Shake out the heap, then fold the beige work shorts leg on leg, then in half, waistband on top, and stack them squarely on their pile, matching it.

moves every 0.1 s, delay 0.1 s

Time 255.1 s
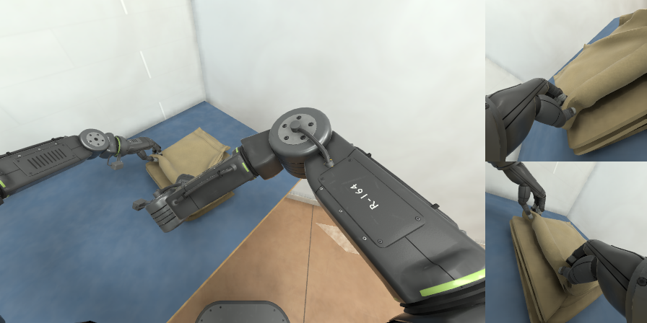C549 R458629326482596522516481597000t517542602i513556605m503551605r490544601l477549592e529557304 L424629363514598515434521428001t519464602i518448606m505452605r489456603l477430592e386566273 E500549

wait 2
R500500498
L500500499
R499501496 L499500498
R498501495 L499501498
R497501495e492498497 L499501498
R497501495 L499501498
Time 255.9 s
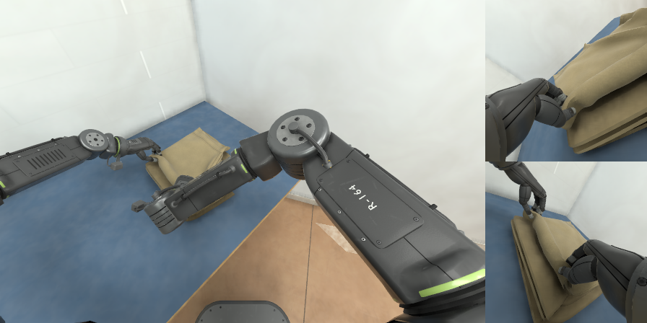C549 R457629325482596522516481597000t517542602i513556605m503551605r490544601l477549592e528557304 L424630363514598515434521428001t519464602i518448606m505452605r489456603l477430592e386566273 E500549

R497502495 L499501498
R497502494 L499501498
R497502494500500500500 L499501498501500501500
R497502494e492501497 L499501498
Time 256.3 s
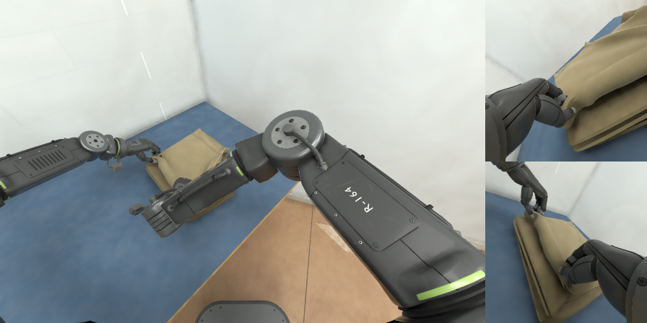C549 R456630324482596522516481597000t517542602i513556605m503551605r490544601l477549592e526557303 L423631363514598515434521428001t519464602i518448606m505452605r489456603l477430592e386567273 E500549

R498502495e495499498
R498501496 Le501500502
Rr500498499 L500500499
hold
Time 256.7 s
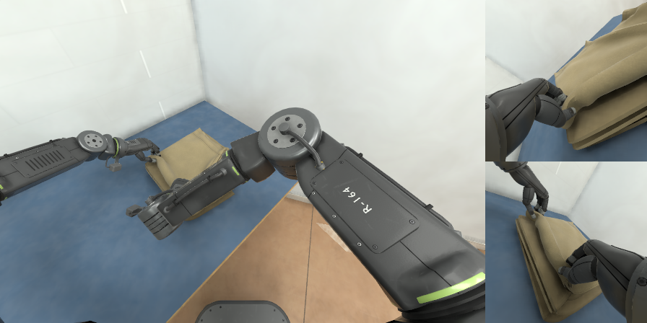C549 R455630323483596522516481597000t517542602i513556605m503551604r490544601l477549592e524556302 L423630363514598516434521428001t519464602i518448606m505452605r489456603l477430592e385567272 E500549

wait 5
R501499499
hold
hold
hold
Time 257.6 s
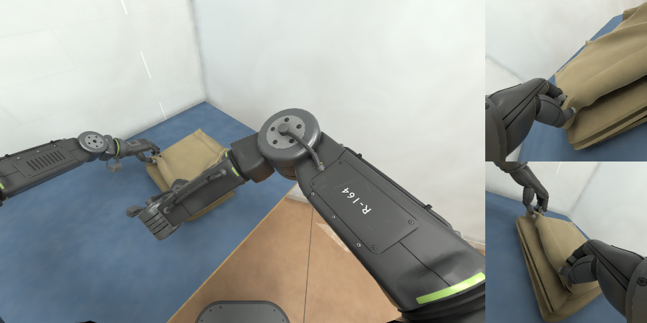C549 R455630323483596522516481597000t517542602i513556605m503551604r490544601l477549592e524556302 L423631363514598516434521428001t519464602i518448606m505452605r489456603l477430592e386567273 E500549

hold
R501499499
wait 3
R500500499500500500500 Lm499512494
Rt501524483i503479492m501494497r500503501l499504501 Lt499474484i498520491m499506496r500496501l500499500
Rt497496500i503497499m500510501r500515503l499513501 Lt496501500i499499500m499488501r498481502l500495499
Rt496465504i503518501m500525502r500527503l499525499 Lt495530504i502478501m500476502r499470500l500493498
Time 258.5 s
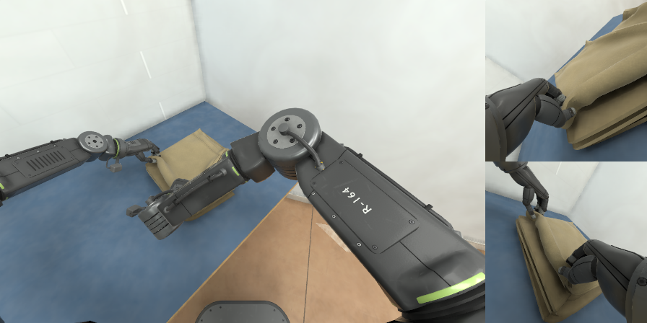C549 R455630323483596522516481597000t517542602i513556605m503551604r489546601l477551593e524556302 L423631363514598516434521428001t517463602i514448605m504452605r489453603l477429592e386567273 E500549

Rt495457503i503524500m500523502r500529501l501522498 Lt496538503i503475500m500473501l500492498
Rt496457499i503524499m501520500r501523498l500516497 Lt497538499i503475498
Rt499481498i502510499m501509499r500514498l501507498 Lt499517498i501489498m500489498r501490498
Rt500496499r500505499l501504499 Lt500504499i501497499m500495499l500499500
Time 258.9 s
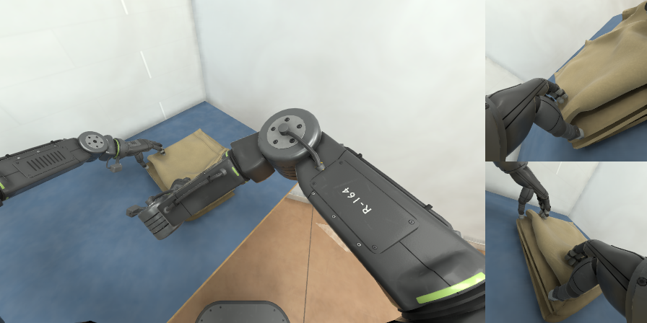C549 R455630323483596522516481597068t512498605i517580605m503577606r490578603l476577591e525556302 L423631363514598516434521428066t513501605i518421605m503424606r488425603l476420590e386567273 E500549

Ri500499500l501503499 Li500501500r501496499
Rl500502499
Lt500499500
hold
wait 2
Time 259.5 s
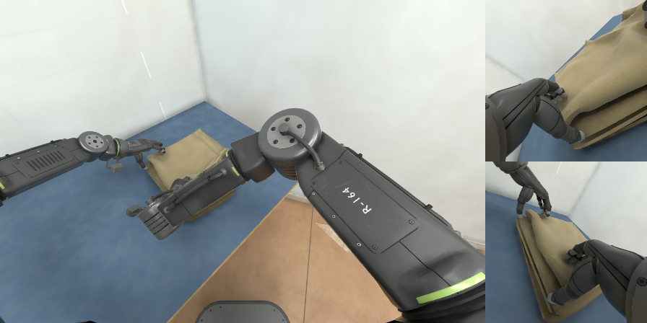C549 R455630323483596522516481597069t513498605i518580605m504580605r490580602l477579590e524556302 L423631363514598516434521428068t513501604i518420605m503421605r489420602l476420590e386566273 E500549

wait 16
L501499500
L501499501
hold
hold
hold
R501499498 L501498499
R501499497 L501497499
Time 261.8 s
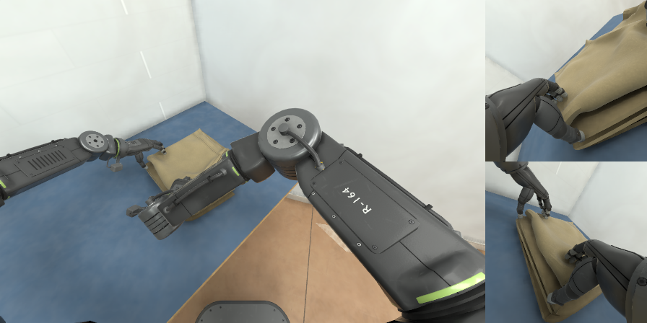C549 R455630323483596522516481597069t513498605i518580605m504580605r490580602l477579590e524556302 L423631363514598516434521428068t513501604i518420605m503421605r489420602l476420590e386567273 E500549

R501496497 L501494499
R501493498 L501492498
R501490499e499491500 L501490498
R501488499e499488499 L501488499e500496502
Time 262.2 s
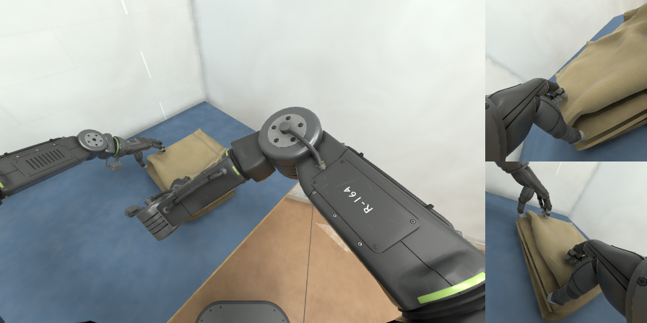C549 R455629323483596522516481597069t513498605i518580605m504580605r490580602l477579590e525556302 L423629363514598516434521428068t513501604i518420605m503421605r489420602l476420590e386566273 E500549

R501485499e499485499 L502484499
R501482499e499485499 L502482499
R501480499e500484499 L501479498
R502479499501499499500e502481499 L500476498501500499500
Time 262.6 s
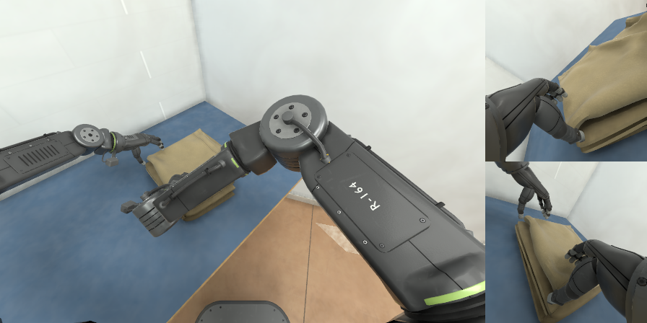C549 R455624323483596522516481597069t513498605i518580605m504580605r490580602l477579590e525550302 L423624363514598516434521428068t513501604i518420605m503421605r489420602l476420590e385564272 E500549

R506478498502499498500e501479498 L498474494
R510477497502498498500e503476498 L496473491501500498500
R514480496502498497500e507476499 L493474487501499498500
R518483496502497497500e510479500 L492478485502499498500
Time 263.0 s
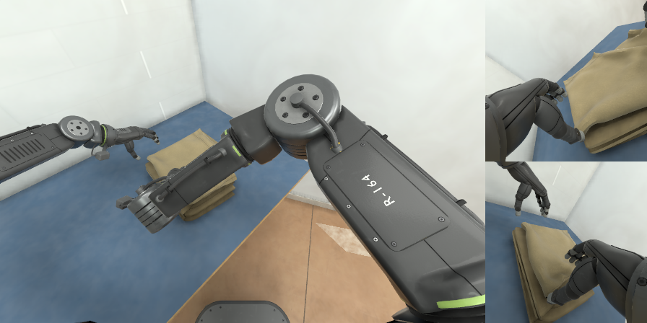C549 R457616322484596523514479597069t513499605i518580605m504580605r490580602l477579590e525543302 L422616361515597517434523428068t513501604i518420605m503421605r489420602l476420590e383561269 E500549

R522488497502495497500e516485503 L492482483502498498500
R526491498502493496500e523490506 L492485483502496498500
R530492499501492496500e531494509 L491487482502495498500
R534493500501491496500e537497510 L490489481502495499500
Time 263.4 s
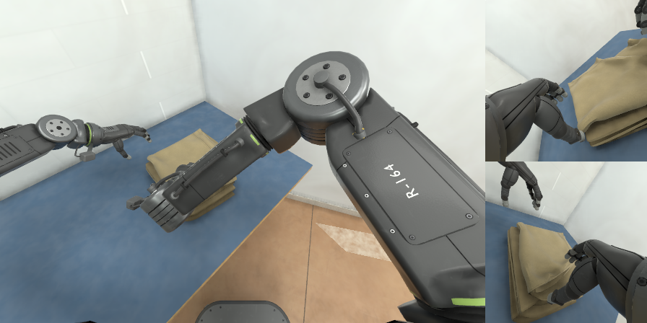C549 R465612322486596525507476597069t513499605i518580605m504580605r490580602l477579590e531537303 L418609356517597520438526426068t513501604i518420605m503421605r489420602l476420590e379558262 E500549

R539494501501491496500e544499510 L490490479502495499500
R544495503501491496500e551501509 L489490478501495499500
R550495504501492496500e554497505 L488491477501495498500
R554495505501492496500e556491500 L487491477502495498500
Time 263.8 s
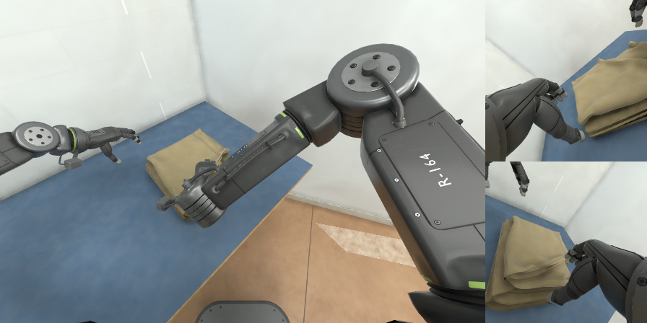C549 R479610323488596524495475597069t513499605i518580605m504580605r490580602l477579590e546536306 L414606349517596523443528423068t513501604i518420605m503421605r489420602l476420590e376557253 E500549

R559496506501491496500e560487494 L487492475502494498500
R562497506501491496500e564486489 L486493474502494499500
R564497507501492496500e566487484 L486495473501495499500
R564498507501493496500e567491479 L486496474501496499500
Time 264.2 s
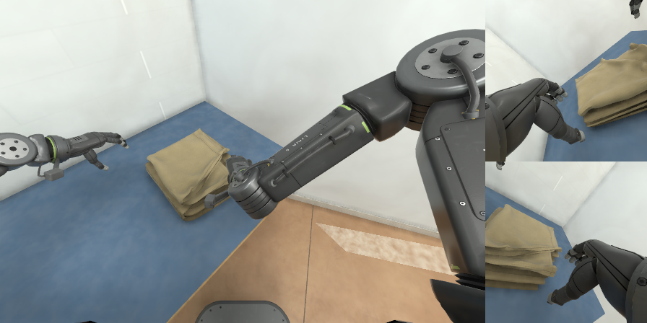C549 R499609325490596525483474595069t513499605i518580605m504580605r490580602l477579590e567532304 L409604341517595527449532420068t513501604i518420605m503421605r489420602l476420590e374556242 E500549

R560498507501493497500e568501475 L487497476501496499500
R554499506500494497500e568512472 L488498479501496499500
R545499505500495498500e561519471 L491498482501497499500
R537500504500496498500e549519473 L493499486501498499500
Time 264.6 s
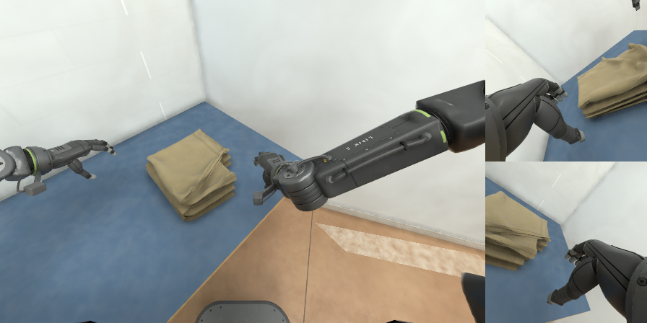C549 R517608327491596525475474593069t513499605i518580605m504580605r490580602l477579590e591532296 L404603334516594529453533418068t513501604i518420605m503421605r489420602l476420590e373555232 E500549

R527500503e534516479 L495499489
R519499502501499499500e522511485 L496499492500499500500
R511500501e514507491 L498500495500499500500
hold
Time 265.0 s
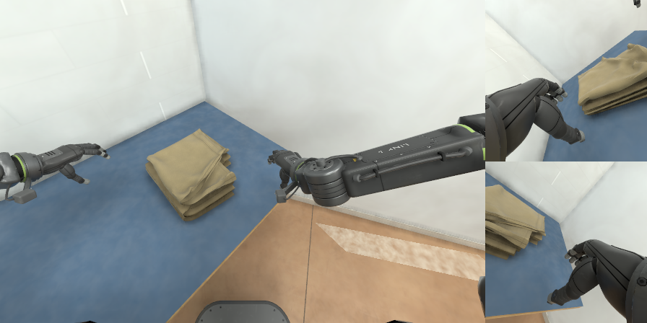C549 R528608329492596525471474592069t513499605i518580605m504580605r490580602l477579590e605537288 L402603330516594530455534418068t513501604i518420605m503421605r489420602l476420590e373555227 E500549

L500499499
R501499499500500500500
hold
hold
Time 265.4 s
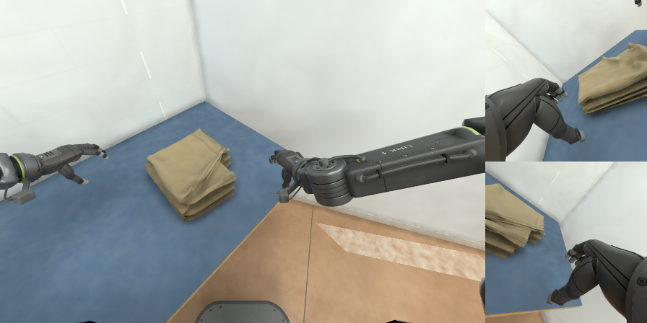C549 R529608329492596525471474592069t513499605i518580605m504580605r490580602l477579590e607538287 L401603330516594530455534417068t513501604i518420605m503421605r489420602l476420590e373555226 E500549

hold
hold
hold
hold
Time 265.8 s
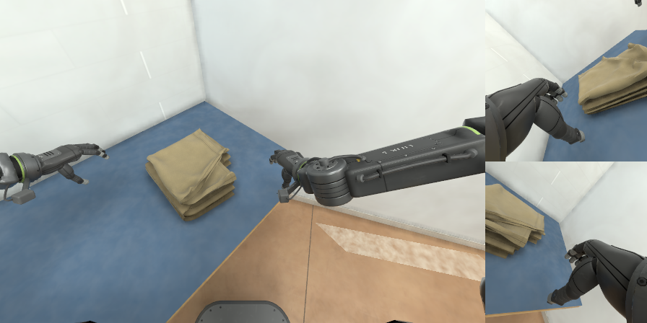C549 R529608329492596525471474592069t513499605i518580605m504580605r490580602l477579590e607538287 L401603330516594530455534417068t513501604i518420605m503421605r489420602l476420590e373555226 E500549

done
